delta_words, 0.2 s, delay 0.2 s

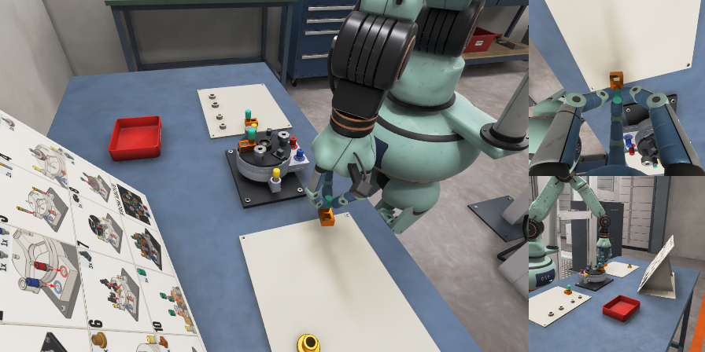R 129 366 343, 0 100 1, -88 -1 48, 10, tips 0 -12 146, 12 7 146, -11 6 146. Base. Camera 453, 3 68 73, 100 -4 0

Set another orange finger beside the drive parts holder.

R right 11 down 37 near 15 tipnear 1 cw 14 close 10t500509495i487493492m512493493
